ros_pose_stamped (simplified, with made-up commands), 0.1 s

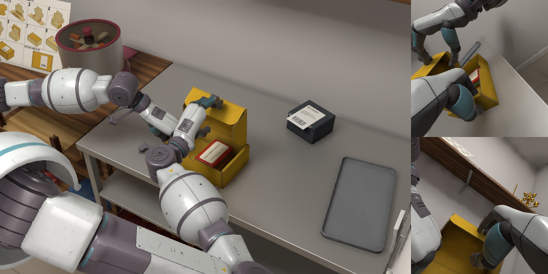R 715 -114 186, 85 4 -52, 52 2 85, 59, tips 22 18 153, 29 96 155, 6 99 155. L 668 6 45, 27 -2 -96, -25 96 -9, 0, tips 19 -48 152, 24 -71 155, 9 -57 79. Base. Camera -144 -808 1085, 58 48 -66, 63 -78 -2
right_pose: {position: {x: 0.7147, y: -0.1141, z: 0.1857}, orientation: {x: 0.601, y: 0.632, z: 0.355, w: 0.337}}
right_gripper: {position: 0.0590}
right_thumb: {thumb_x: 0.0215, thumb_y: 0.0183, thumb_z: 0.1528}
right_index: {index_x: 0.0293, index_y: 0.0961, index_z: 0.1554}
right_middle: {middle_x: 0.0059, middle_y: 0.0994, middle_z: 0.1551}
left_pose: {position: {x: 0.6676, y: 0.0062, z: 0.0446}, orientation: {x: -0.130, y: 0.982, z: -0.030, w: 0.133}}
left_gripper: {position: 0.0000}
left_thumb: {thumb_x: 0.0193, thumb_y: -0.0483, thumb_z: 0.1522}
left_index: {index_x: 0.0242, index_y: -0.0706, index_z: 0.1546}
left_middle: {middle_x: 0.0089, middle_y: -0.0567, middle_z: 0.0794}
base: {forward: 0.0000, left: 0.0000, turn_left: 0.000}

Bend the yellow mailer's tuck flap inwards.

right_pose: {position: {x: 0.7103, y: -0.1151, z: 0.1959}, orientation: {x: 0.610, y: 0.641, z: 0.338, w: 0.321}}
right_gripper: {position: 0.0550}
right_thumb: {thumb_x: 0.0216, thumb_y: 0.0187, thumb_z: 0.1529}
right_index: {index_x: 0.0295, index_y: 0.0950, index_z: 0.1551}
right_middle: {middle_x: 0.0058, middle_y: 0.0927, middle_z: 0.1543}
left_pose: {position: {x: 0.6682, y: 0.0070, z: 0.0330}, orientation: {x: -0.129, y: 0.983, z: -0.026, w: 0.129}}
left_thumb: {thumb_x: 0.0252, thumb_y: -0.0760, thumb_z: 0.1405}
left_index: {index_x: 0.0302, index_y: -0.0419, index_z: 0.1418}
left_middle: {middle_x: 0.0088, middle_y: -0.0567, middle_z: 0.0793}
